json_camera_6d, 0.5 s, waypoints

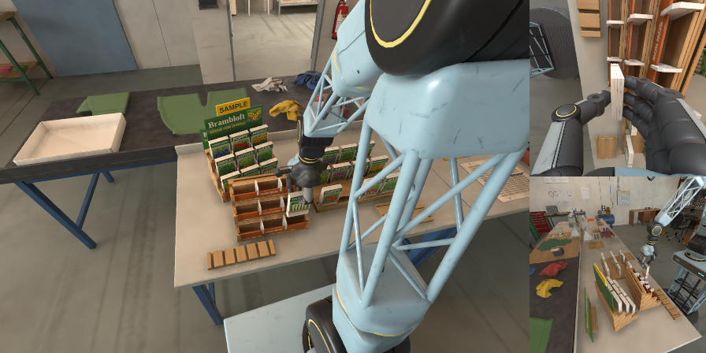R 124 59 825, -1 63 78, -20 -76 62, 15, tips 0 -22 176, 30 15 178, 0 16 178, -30 17 178. Base. Camera 859, 0 -68 -73
{"arm": {"position": [0.124, 0.059, 0.825], "rotation": [-0.980, 0.145, -0.133, -0.197, -0.763, 0.616], "gripper": 0.015, "thumb": [0.000, -0.022, 0.176], "index": [0.030, 0.015, 0.178], "middle": [0.000, 0.016, 0.178], "ring": [-0.030, 0.017, 0.178]}, "base": [0.000, 0.000, 0.000]}

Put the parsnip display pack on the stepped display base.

{"arm": {"position": [0.121, 0.071, 0.836], "rotation": [-0.980, 0.142, -0.137, -0.197, -0.763, 0.615], "gripper": 0.001, "thumb": [0.000, -0.010, 0.172], "index": [0.030, 0.010, 0.176], "middle": [0.000, 0.008, 0.175], "ring": [-0.030, 0.012, 0.176]}, "base": [0.000, 0.000, 0.000]}
